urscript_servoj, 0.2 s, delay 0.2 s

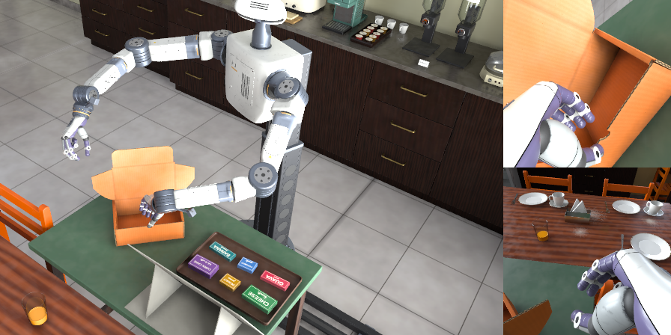R joints 82 34 -90 64 100 -37 26, 731 -119 263, -7 53 -85, 99 14 0, 26, tips 15 26 125, 24 67 125, 6 67 125, -10 40 66, -21 39 60. L joints 55 35 -62 65 104 -70 -115, 607 165 113, 35 -22 -91, 52 85 0, 30, tips 15 -24 124, 21 -69 125, 4 -70 125, -12 -70 122, -27 -72 109. Torso joints 805. Base. Camera 1167 1436 1445, -48 -62 -62, -82 57 7
servoj([1.4252, 0.5857, -1.5746, 1.1253, 1.7538, -0.6388, 0.4545]) # right
rq_move(187) # right
set_thumb([0.015, 0.026, 0.125]) # right
set_index([0.024, 0.067, 0.125]) # right
set_middle([0.006, 0.067, 0.125]) # right
set_ring([-0.010, 0.040, 0.066]) # right
set_little([-0.021, 0.039, 0.060]) # right
servoj([0.9512, 0.6080, -1.0833, 1.1336, 1.8238, -1.2254, -2.0152]) # left
rq_move(175) # left
set_thumb([0.015, -0.024, 0.124]) # left
set_index([0.021, -0.069, 0.125]) # left
set_middle([0.004, -0.070, 0.125]) # left
set_ring([-0.012, -0.070, 0.122]) # left
set_little([-0.027, -0.072, 0.109]) # left
set_torso([0.805])
set_base([0.000, 0.000, 0.0000])

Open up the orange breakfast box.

rq_move(186) # right
set_index([0.024, 0.067, 0.126]) # right
set_little([-0.021, 0.040, 0.060]) # right
servoj([0.9034, 0.5407, -1.0764, 1.0029, 1.8109, -1.1994, -2.1203]) # left
rq_move(211) # left
set_thumb([0.015, -0.032, 0.124]) # left
set_index([0.021, -0.062, 0.125]) # left
set_middle([0.004, -0.063, 0.125]) # left
set_ring([-0.012, -0.061, 0.122]) # left
set_little([-0.028, -0.064, 0.109]) # left
set_base([0.000, 0.000, -0.0001])
